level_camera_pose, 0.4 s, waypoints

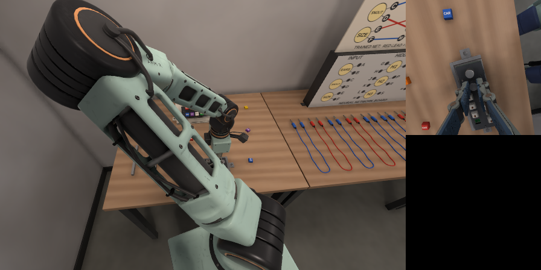R 54 616 380, -1 100 0, 11 0 -99, 17. Base. Camera 665, 0 77 64, 100 0 0
R514654345499600500511500401017 B500500500

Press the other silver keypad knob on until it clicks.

R514654345499600500512500401031
